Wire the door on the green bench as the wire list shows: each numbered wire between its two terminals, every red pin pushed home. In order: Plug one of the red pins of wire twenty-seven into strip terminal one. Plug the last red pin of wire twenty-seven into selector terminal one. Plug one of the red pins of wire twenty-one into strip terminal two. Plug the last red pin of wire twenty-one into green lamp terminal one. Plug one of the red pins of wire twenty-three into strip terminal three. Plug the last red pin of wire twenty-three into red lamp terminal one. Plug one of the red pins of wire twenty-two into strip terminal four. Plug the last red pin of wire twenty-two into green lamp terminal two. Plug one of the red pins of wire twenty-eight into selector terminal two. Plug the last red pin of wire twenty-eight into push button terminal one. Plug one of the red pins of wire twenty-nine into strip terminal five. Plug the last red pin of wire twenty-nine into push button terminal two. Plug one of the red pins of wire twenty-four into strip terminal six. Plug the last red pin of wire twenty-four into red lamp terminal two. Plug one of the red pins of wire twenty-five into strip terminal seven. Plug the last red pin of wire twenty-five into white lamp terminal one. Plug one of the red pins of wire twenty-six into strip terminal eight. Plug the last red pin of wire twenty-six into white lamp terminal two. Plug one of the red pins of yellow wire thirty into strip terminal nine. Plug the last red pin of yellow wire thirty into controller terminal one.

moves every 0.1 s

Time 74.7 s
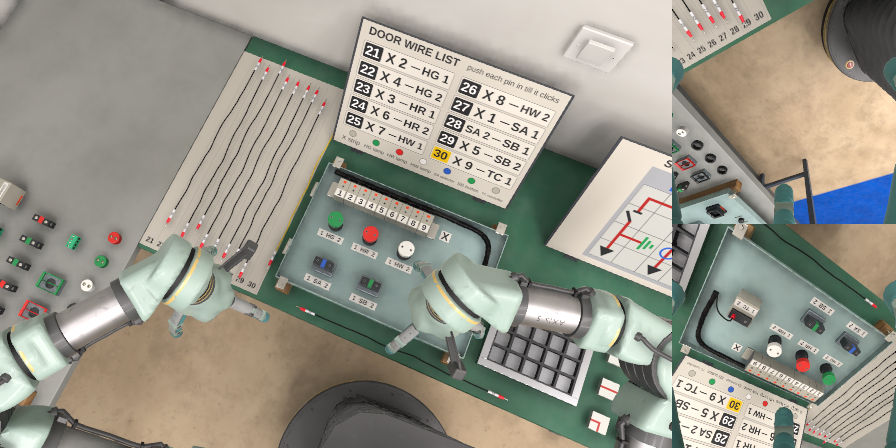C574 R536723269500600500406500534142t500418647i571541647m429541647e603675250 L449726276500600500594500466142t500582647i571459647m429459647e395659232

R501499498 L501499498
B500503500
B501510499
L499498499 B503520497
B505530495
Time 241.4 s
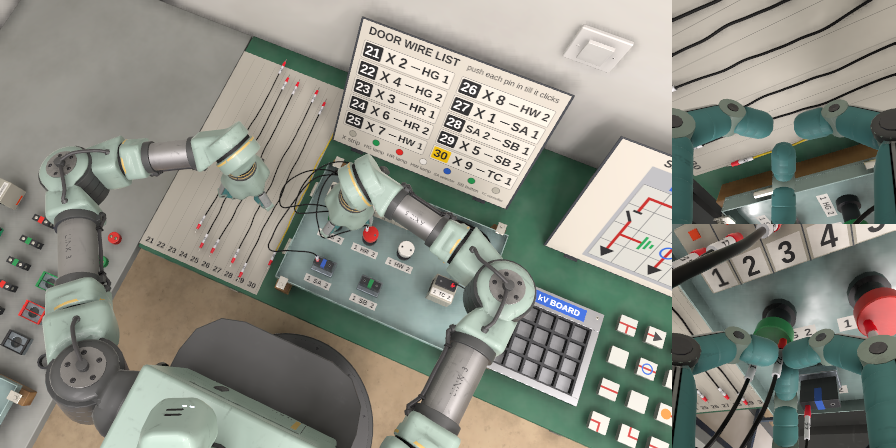C574 R500773324484599501528506404008t500486632i508504631m490507632e561710274 L454778340500600500532500595018t500517632i515492633m485491633e385723326

R503463498t500481504i522513505m480510504 L501508499500522500500
R503460498t500481511i524514515m477512514 L501508499500522500500
R503464498501500501500t500479514i520512514m481510513 L501508499500522500500
R502471498m488507508 L501508498500523500500
R502477498501501502500t500492504 L501508499500523500500
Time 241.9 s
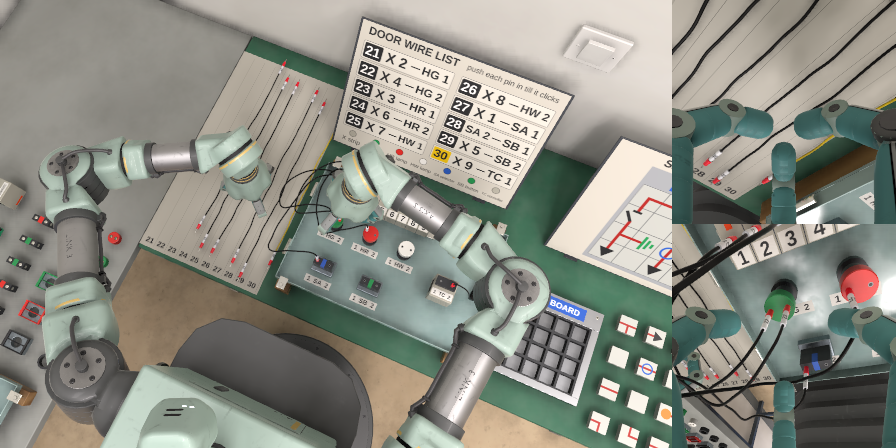C574 R502758324483599502527507404073t500455646i539522646m461522646e563700274 L454782340500600499562501578018t500517632i515492633m485491633e385723327

R502479498 L501508499501523500500
R503480498500501502500 L501508499501522500500
R503480498501501502500 L501508498500522500500
R503480498501501503500 L501507498500522500500
R503480497501501503500 L501508499500522500500
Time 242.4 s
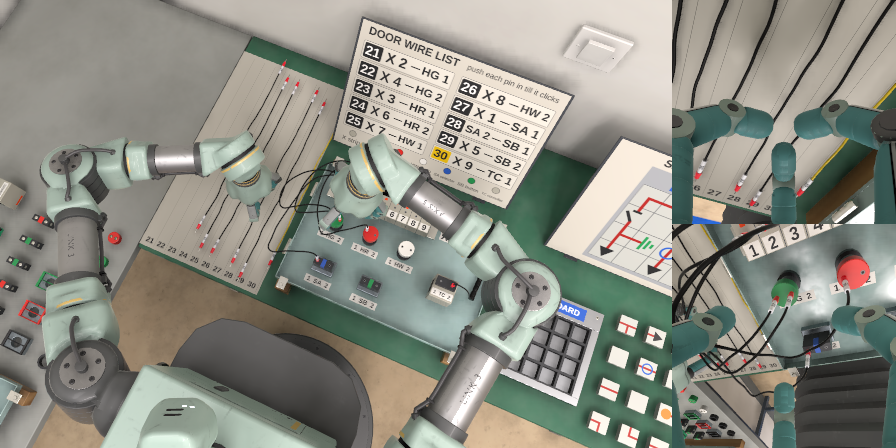C574 R502749324480598504526509404077t500453647i540523647m460523646e565695272 L454786340500600499585500552018t500517632i515492633m485491633e386722327

R503480498501501503500 L501508499501522499500
R503480498 L501509499500522500500
R503480498501501502500 L500510499500522500500
R503480497501501502500 L501512499500522500500
R503480498501501503500 L500514499500518500500
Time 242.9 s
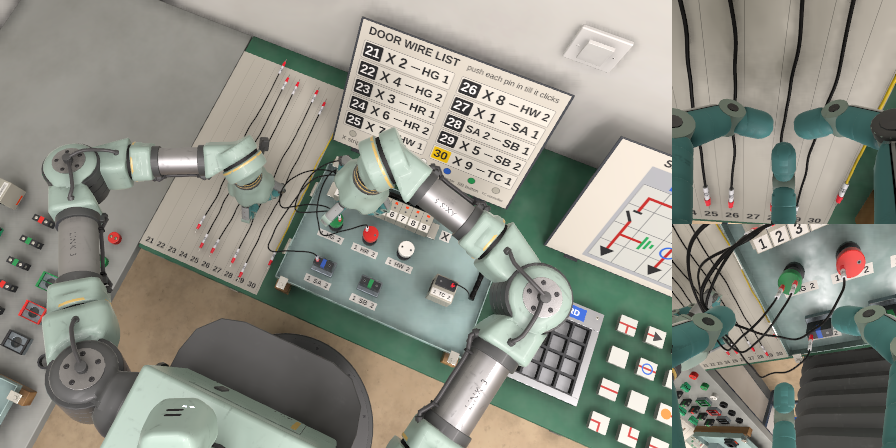C574 R503742324477597505524511404077t500453647i540523647m460523646e567691271 L455790340500600500597500524018t500517632i515492633m485491633e386722327

R503480498 L501515498500513500500
R502480498501501503500 L500515499
R502480498501501503500 L500514499t500496500i496502500m504502500
R502480498502501503500 L500509499t500495500m504503500
R501479499502501504500 Li496502500m504503500
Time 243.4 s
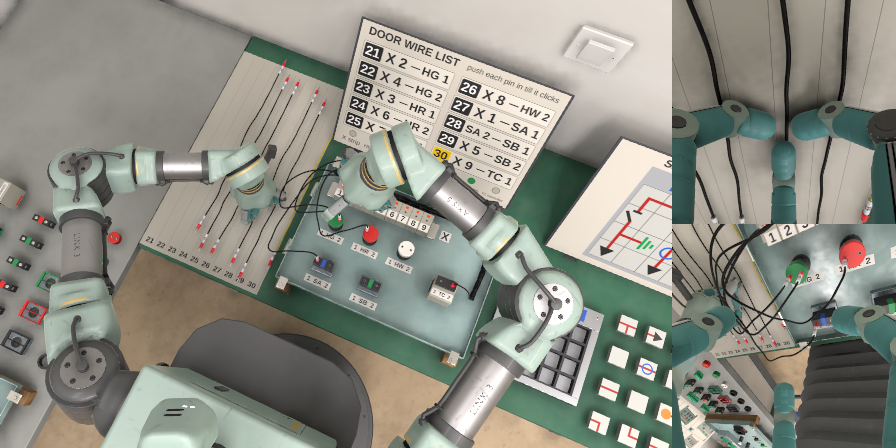C574 R504732323473596507522513403077t500453647i540523647m460523646e568688269 L455797340500600499600500509012t500513632i513493633m488493632e387725327

R500477499502502506500 L501502499501500500500t500496500i496502500m499500501
R498475501502503508500 Lt500496500i496502500
R496468503504505512500e506505496 Lt500496500i496502500
R493462504506507515500 Lt500496500i496502500
R492461504507507516500 L500501499t500496500i496502500
